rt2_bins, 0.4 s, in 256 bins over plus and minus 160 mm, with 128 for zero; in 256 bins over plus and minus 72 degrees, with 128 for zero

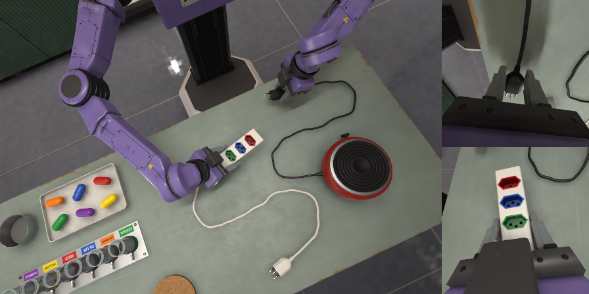R 566 -156 831, -17 69 -71, 97 23 0, 52. L 458 70 853, -10 -21 -97, 98 -17 -7, 34. Camera 729 -184 1519, -28 2 -96, 41 91 -10

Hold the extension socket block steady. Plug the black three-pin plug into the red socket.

0 128 128 128 128 128 128 142 107 83 145 116 170 170 255
